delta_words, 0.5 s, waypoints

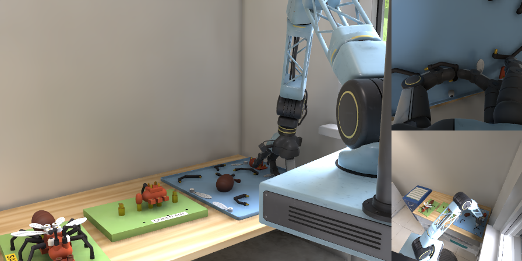R 279 570 1658, -9 98 20, -40 -22 89, 4, tips 0 -16 157, 30 111 168, 0 11 160, -30 111 167. Camera 1361, 0 23 97, 100 2 0

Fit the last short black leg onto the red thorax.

R left 9 up 36 near 7 cw 3 tipright 1 close 4t500504499i500488506m500493497r500486508
